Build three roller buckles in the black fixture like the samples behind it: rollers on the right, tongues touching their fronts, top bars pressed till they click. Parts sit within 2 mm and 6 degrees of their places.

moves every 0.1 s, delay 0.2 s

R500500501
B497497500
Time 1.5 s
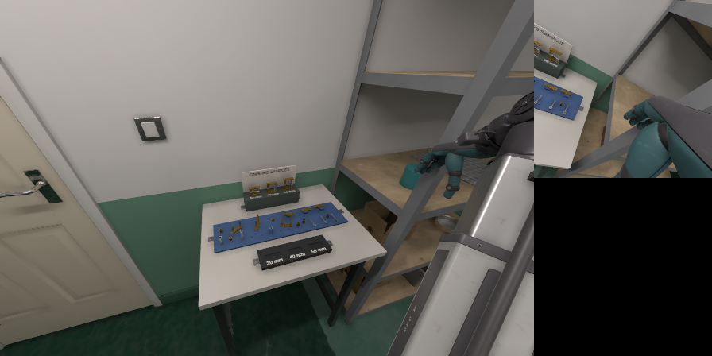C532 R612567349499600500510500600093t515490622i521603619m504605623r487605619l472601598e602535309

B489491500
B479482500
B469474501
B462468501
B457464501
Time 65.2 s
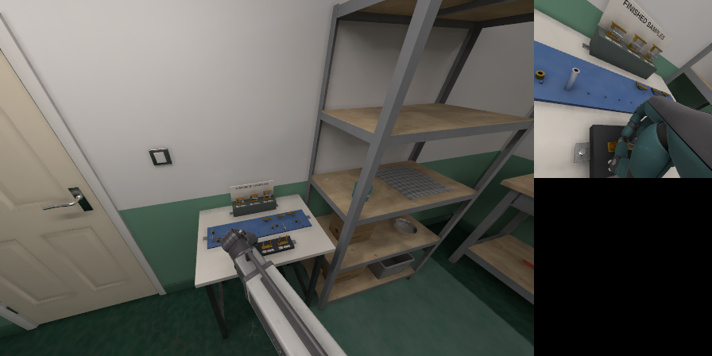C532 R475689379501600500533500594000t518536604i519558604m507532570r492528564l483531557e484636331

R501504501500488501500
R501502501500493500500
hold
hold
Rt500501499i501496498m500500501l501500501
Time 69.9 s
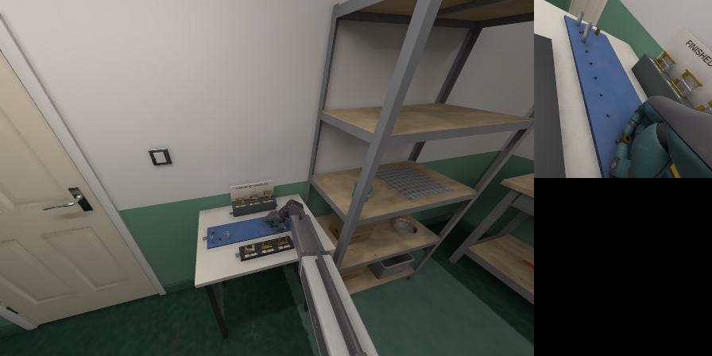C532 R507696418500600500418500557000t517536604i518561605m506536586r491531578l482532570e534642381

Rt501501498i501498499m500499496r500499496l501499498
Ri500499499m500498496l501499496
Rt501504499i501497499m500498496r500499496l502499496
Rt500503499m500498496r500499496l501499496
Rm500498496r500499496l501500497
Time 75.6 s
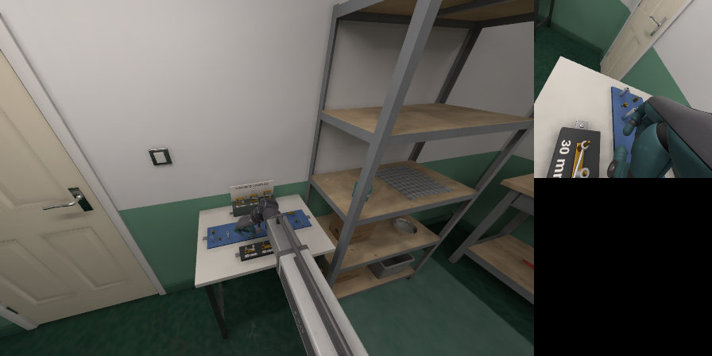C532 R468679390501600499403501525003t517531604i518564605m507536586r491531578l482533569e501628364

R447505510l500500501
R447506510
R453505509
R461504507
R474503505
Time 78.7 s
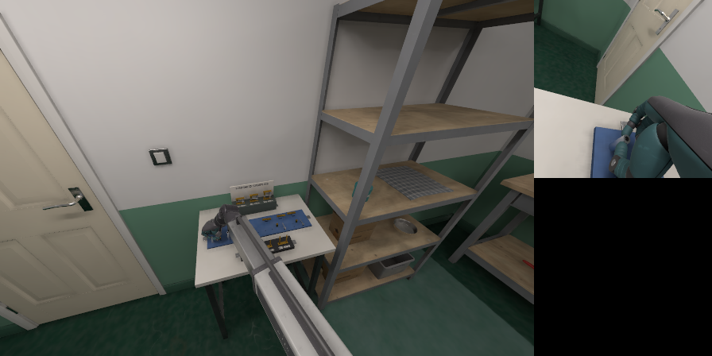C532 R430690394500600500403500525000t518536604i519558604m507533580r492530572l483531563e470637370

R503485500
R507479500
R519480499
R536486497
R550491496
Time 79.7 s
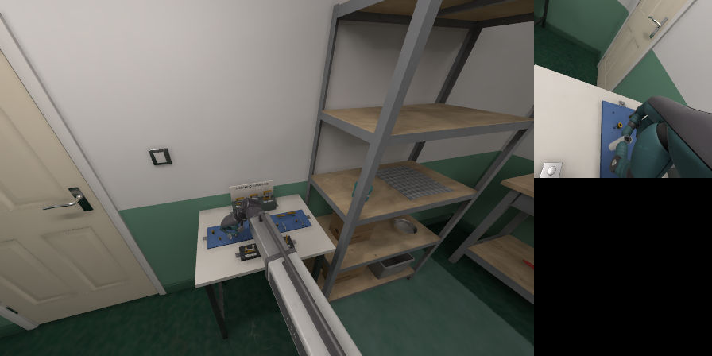C532 R460679392499600500403499526000t518536604i519558604m507533577r492529570l483531561e498628365

R555494496
R555495496
R555495496
R555495496
R546497497
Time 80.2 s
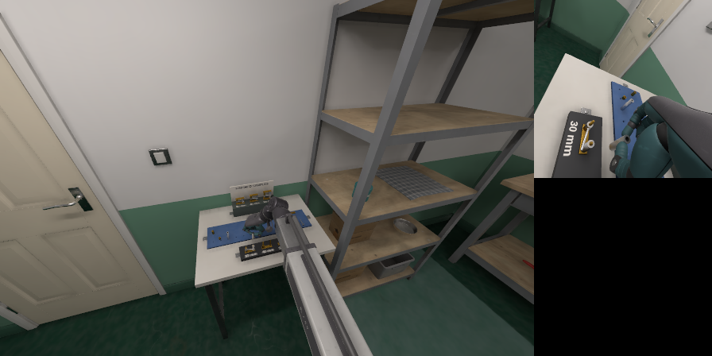C532 R486676389499600500403499526000t518536604i519558604m507533577r492529570l483531561e517626362

R535500498
R521501499
R510501500
hold
hold
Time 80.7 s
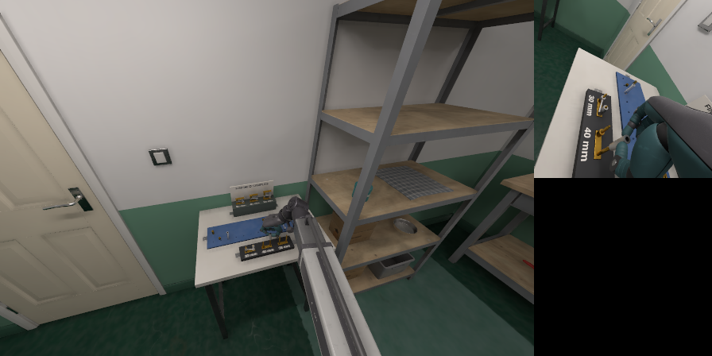C532 R504675388499600500403499525000t518536604i519558604m507533577r492529570l483531561e534625360

hold
R500501500
R499502500
R499504500
R500505500
R501509501
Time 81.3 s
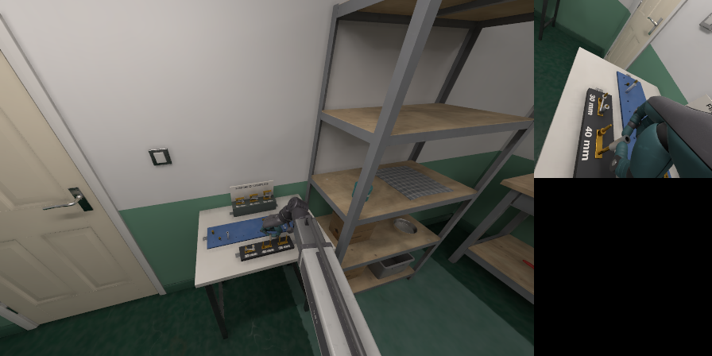C532 R504676388500600500403500525000t518536604i519558604m507533577r492529570l483531561e534626360

R501513501
R501517501
R501518500
R501517500
R501514500
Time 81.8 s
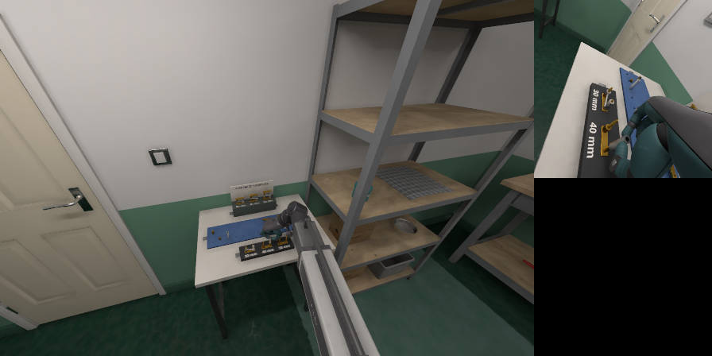C532 R504684388500600500403500525000t518536604i519558604m507533577r492529570l483531561e534632360

R501508500
hold
hold
Rt500501499i501497498m500500499
Ri500499500r500500499l501500500
Rt500499500i500501500m500500501r500500501l500500501
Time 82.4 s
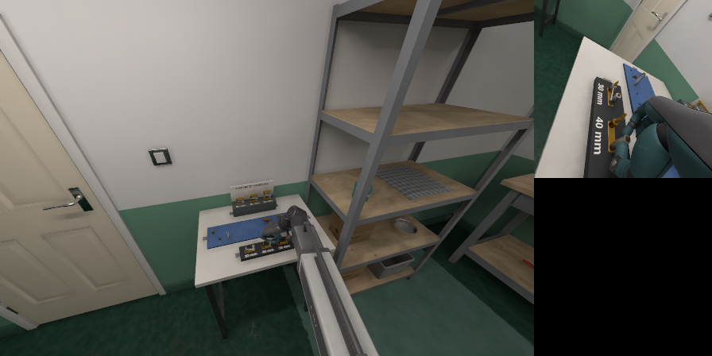C532 R504687388500600500403500525000t518536604i519558604m507533576r492529570l483531561e534635360

Rm500500501r499500500l500500501
Rt500499500r500500499l500500501
Rt500498500i500501500r500500499l500500499
Rt500496501i499503500
Rt500496500i499504500
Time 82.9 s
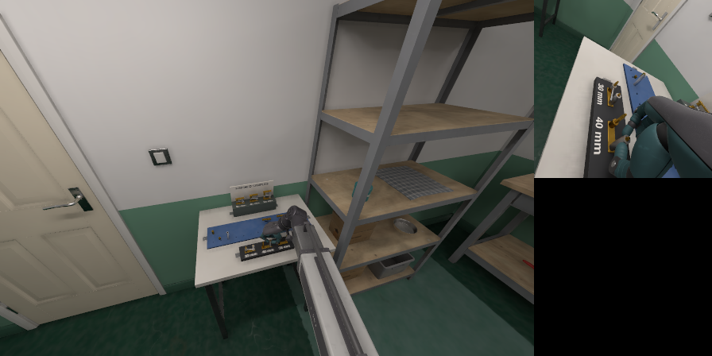C532 R504687388500600500403500525000t518534604i519560604m507533577r492529570l483531561e534635360

Rt500498500i499504501m500501503r500501502l500500502
Rm500502506r500501503l500501506
R501498501t500501500i500501500m499502507r500500504l500501505
R501488501r500500504l500501504
R503478502500499500500m500501503r500501503l500501504
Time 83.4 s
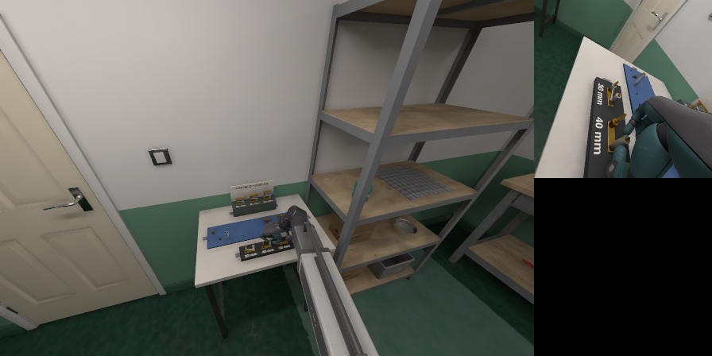C532 R504687388500600500403500525003t518531604i518564605m507534581r492530573l482531564e534635360

R512475510500496500500m500501503l500501502
R524478520500493500500m500501502r499501502l500501502
R535492529499490500500l500501502
R540505533499488500500
R542513535500488500500
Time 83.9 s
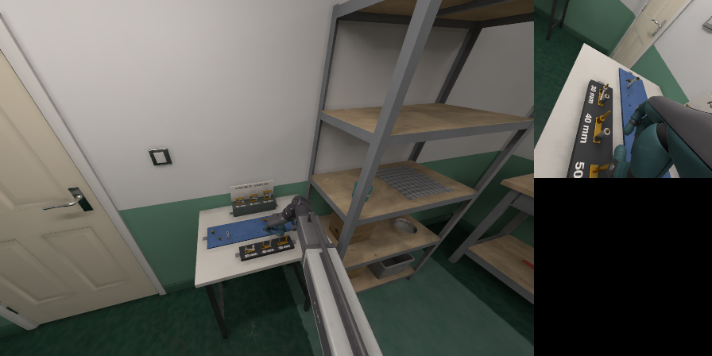C532 R512677395500600500401500516003t518532604i518564605m506536586r491531578l482532569e541627369

R543514536500488499500l500500501
R543513535500488499500
R543513535500488499500
R543513535500488500500
R541512534500488500500
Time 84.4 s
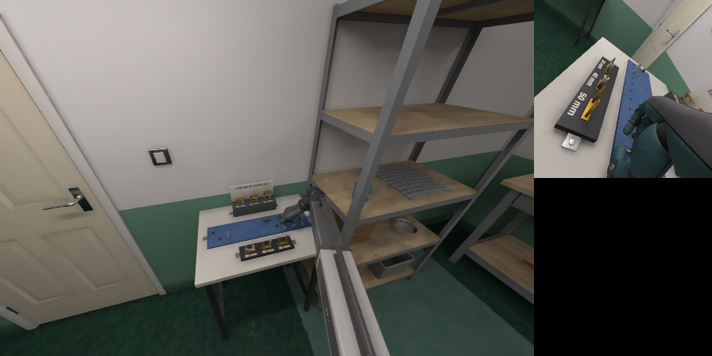C532 R534684413500600500400500494003t518532604i518564605m506536586r491531578l482532570e560632394

R535510528500490499500
R527508522500492499500
R515505512
R505502504
hold
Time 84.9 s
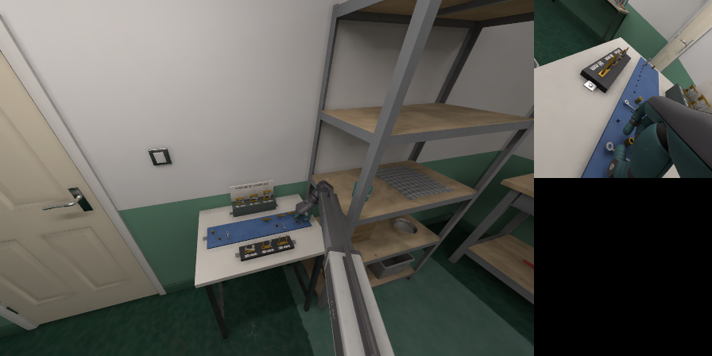C532 R550689426500600500403500478003t518532604i518564605m506536586r491531578l482532570e572637412

hold
R501507496
R501515493
R501518494
R501515498
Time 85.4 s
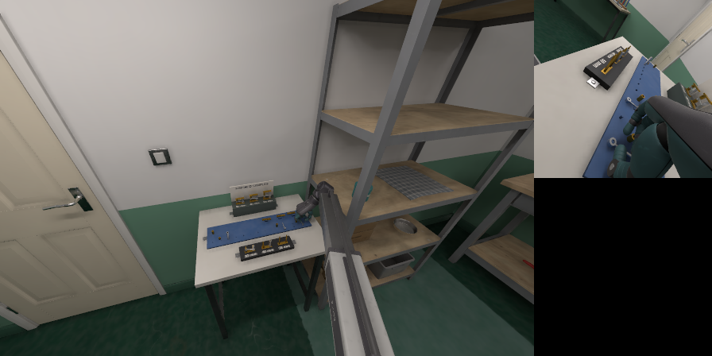C532 R550692425500600500402500478003t518532604i518564605m506536586r491531578l482532570e573638411

R501509500
hold
Rt500501500i500499501
Rt499505500i500496500
hold
Rt500504500i500496500
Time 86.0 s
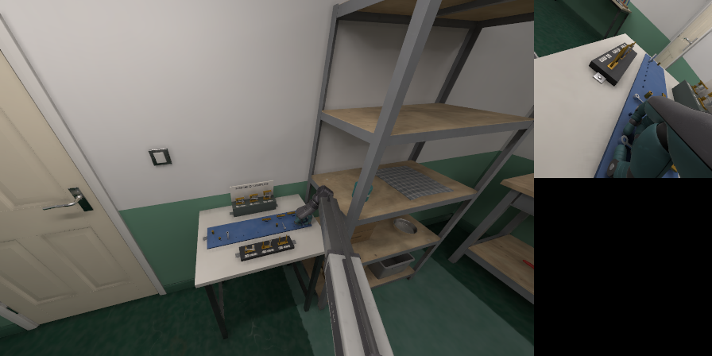C532 R550696424500600500402500478002t518532604i518564604m506536586r491531578l482532570e573643410

Rt500497500i500496500
Rt501498499i500499500
Rt501501498i501498499m500500498r500500497l501500499
Rt501504498i501497499m500498496r501499496l502499496
Ri500497499m500498496r501499496
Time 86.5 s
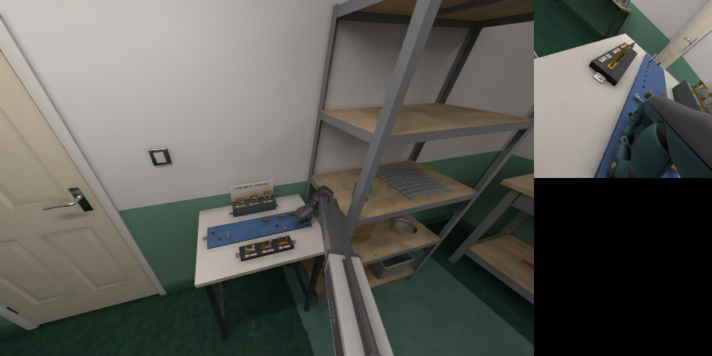C532 R550697424500600500402500478000t518534604i519559603m506536586r491531578l482532570e573643410

Rt500504499i500496499m500498496r500499496l502499496
Ri501496498m500498496r500499496l501499496
Rt500504498m500499496r500499496l501499496
Rt500504498i501495498m500499496r500499496l501499496
R501500500t500504498m500499496r500499496l501500497
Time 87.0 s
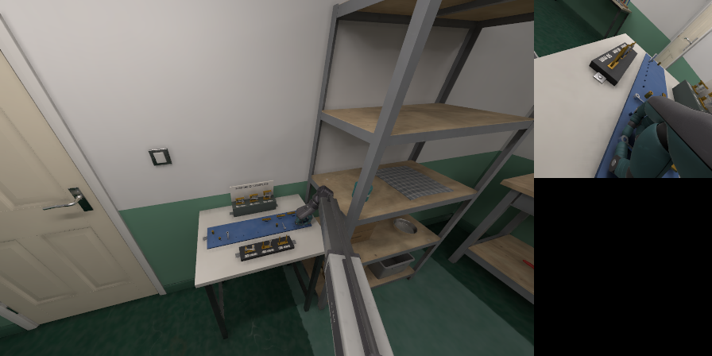C532 R551697424500600500402500478000t518536604i519558603m506533580r492530572l483531563e573643410

R501495500m500499496r500499496l500500497
R501489500m500499496r500499496
R500482500
R500475499500501500500m500500497r500500497l500501499
R496468497500505500500
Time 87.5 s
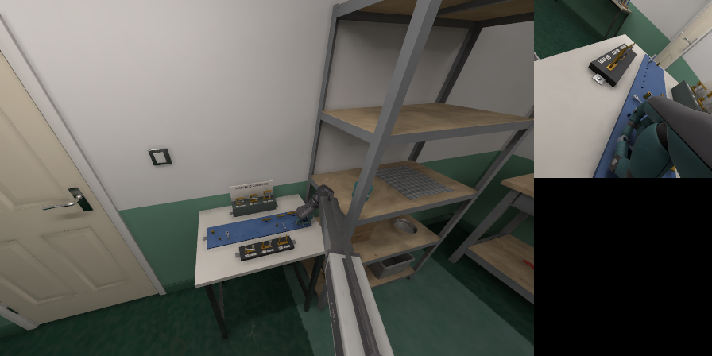C532 R551694424500600500402500478000t518536604i519559604m507532574r492528567l483530558e573639410

R490465493500509500500
R481473487500517500500m500501498r500501498
R474486481500524501500
R471495478500527501500
R471498478500527501500
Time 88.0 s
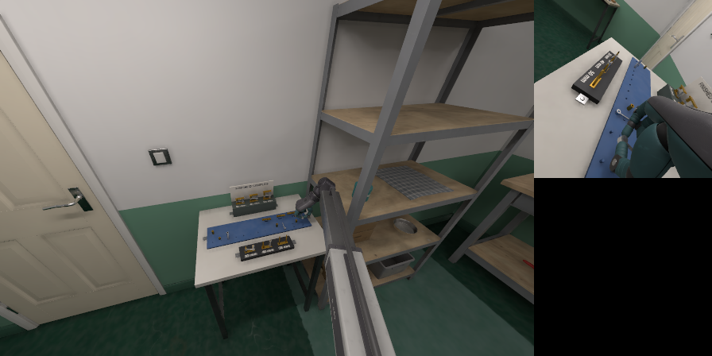C532 R545679420501600500400501497000t518536604i519559604m507532570r492528565l483531557e567628398

R471500479500527500500
R470500479501528500500
R470500478501528500500
R470499478501528501500
R471499478501527501500
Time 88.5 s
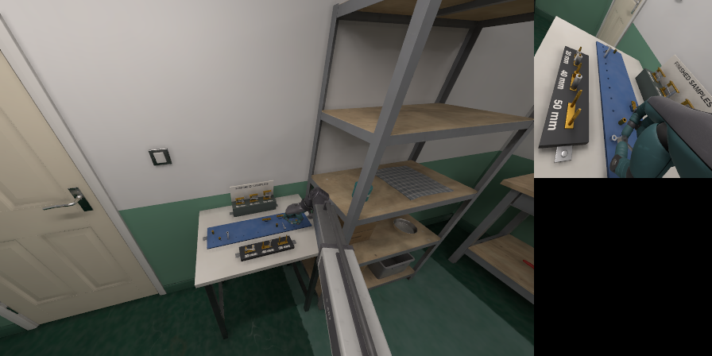C532 R529678409500600499411501546000t518536604i519559604m507533570r492529565l483531557e551627372

R471500478501527500500
R471500479500527500500
R470500479500528500500
R470499479500527500500
R470499478500527501500
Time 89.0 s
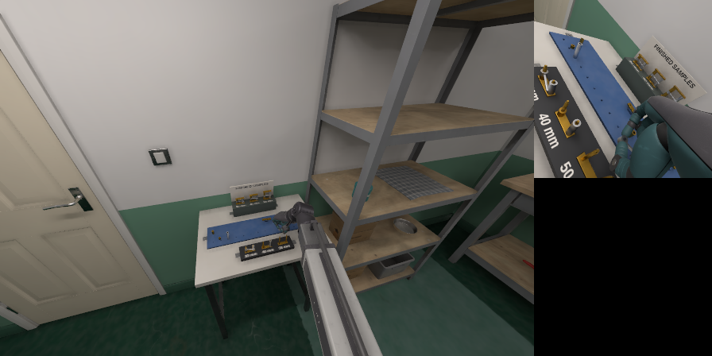C532 R513678397500600499445501584000t518536604i519559604m507533570r492529565l483531557e532627349

R470499479501527501500
R473501481500525500500
R480506487500518500500
R489511492500511500500
R496509497500505500500
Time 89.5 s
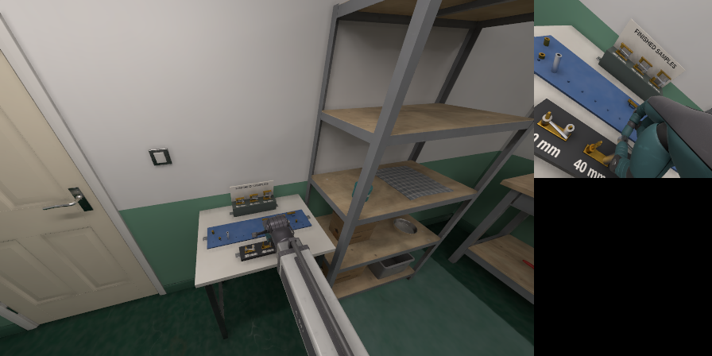C532 R498678386500600499489501599000t518536604i519559604m507533570r492529565l483531557e512628335

hold
hold
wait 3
R502501501
hold
hold
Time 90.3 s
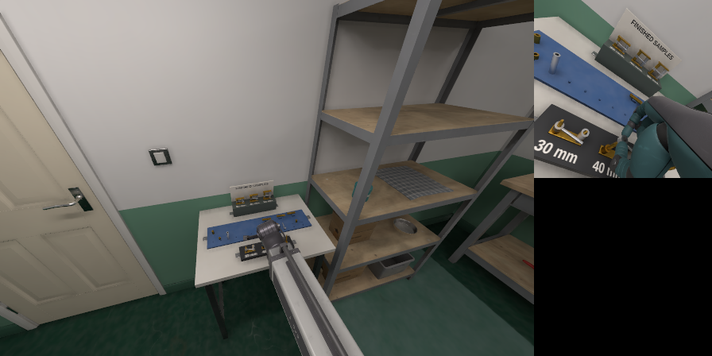C532 R496681385501600500496500600000t518536604i519559604m507533570r492529565l483531557e510630334

hold
R502501501
R502504501
R501505501
R501506501
R501508501500498501500
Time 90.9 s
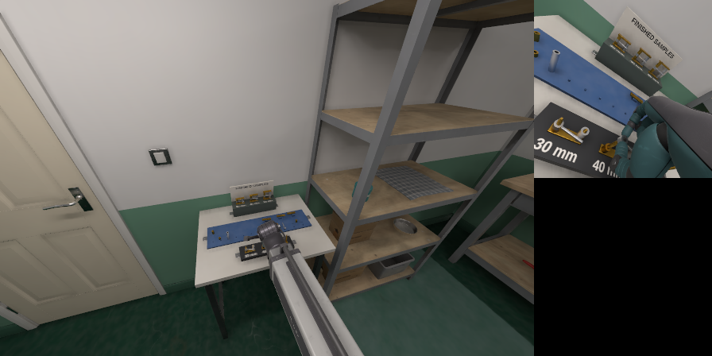C532 R496683385501600500496500600000t518536604i519559604m507533570r492529565l483531557e510631334

R501510501500495501500
R501510501500489500500
R501508501500484500500
R501505501500484500500
R501503501500488500500
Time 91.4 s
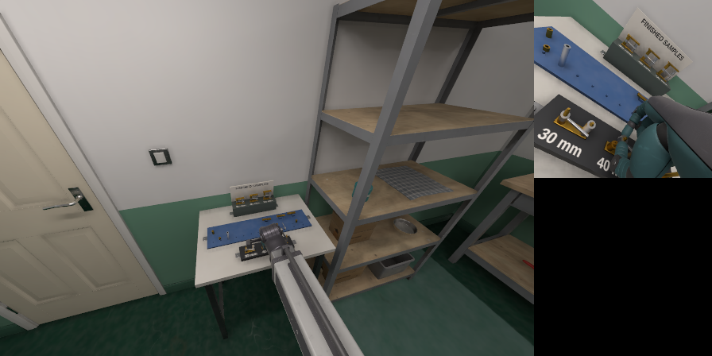C532 R496688385500600500481500598000t518536604i519558604m507533570r492529565l483531557e513635335

R501502501500494500500
hold
hold
Rt500503499i500496498
Rt500501499i500499499
